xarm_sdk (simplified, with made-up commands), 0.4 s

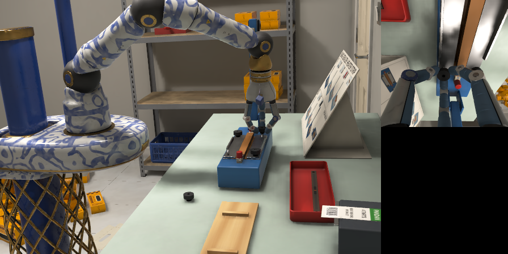R 591 80 968, -2 7 -100, -90 42 5, 20, tips 0 -19 146, 15 9 145, -16 8 146. Base. Camera 763 -1236 1367, -28 92 -28, 96 27 -7
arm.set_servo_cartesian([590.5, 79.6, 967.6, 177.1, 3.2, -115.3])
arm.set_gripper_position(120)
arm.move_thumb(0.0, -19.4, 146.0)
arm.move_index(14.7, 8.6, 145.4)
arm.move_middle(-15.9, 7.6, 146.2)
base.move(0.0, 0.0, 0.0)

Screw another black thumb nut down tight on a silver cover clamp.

arm.set_servo_cartesian([590.2, 79.2, 956.2, 177.1, 3.1, -115.3])
arm.set_gripper_position(31)
arm.move_thumb(0.0, -6.9, 140.5)
arm.move_index(3.0, -1.4, 138.4)
arm.move_middle(-1.7, -1.3, 138.1)
base.move(0.1, 0.2, 0.0)
